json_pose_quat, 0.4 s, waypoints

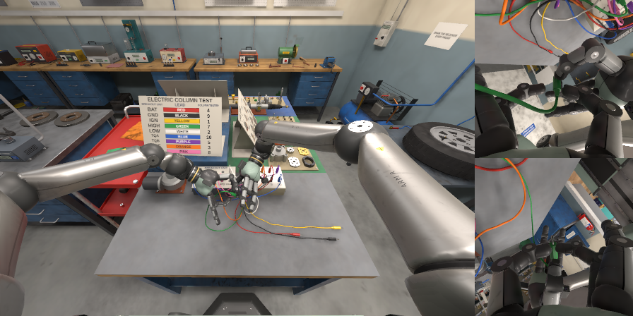R 461 7 164, -70 50 -50, -71 -50 50, 4, tips 0 -12 128, 23 78 145, 0 9 130, -23 84 143. L 461 16 175, -18 -82 -54, 71 -49 51, 23, tips 0 21 129, 23 -103 129, 0 -20 131, -23 -102 129. Base. Head 0 44. Camera 139 1 685, 72 0 -70, 0 -100 0
{"right": {"position": [0.461, 0.007, 0.164], "rotation": [0.000, 0.707, -0.502, -0.498], "gripper": 0.004, "thumb": [0.000, -0.012, 0.128], "index": [0.023, 0.078, 0.145], "middle": [0.000, 0.009, 0.130], "ring": [-0.023, 0.084, 0.143]}, "left": {"position": [0.461, 0.016, 0.175], "rotation": [0.406, 0.823, 0.302, -0.258], "gripper": 0.023, "thumb": [0.000, 0.021, 0.129], "index": [0.023, -0.103, 0.129], "middle": [0.000, -0.020, 0.131], "ring": [-0.023, -0.102, 0.129]}, "base": [0.000, 0.000, 0.000], "head": [-0.001, 0.768]}

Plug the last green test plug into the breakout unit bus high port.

{"right": {"position": [0.459, 0.005, 0.163], "gripper": 0.000, "thumb": [0.000, 0.003, 0.117], "middle": [0.000, -0.016, 0.111], "ring": [-0.023, 0.089, 0.140]}, "left": {"position": [0.462, 0.014, 0.175], "middle": [0.000, -0.019, 0.131], "ring": [-0.023, -0.103, 0.129]}, "head": [-0.003, 0.769]}
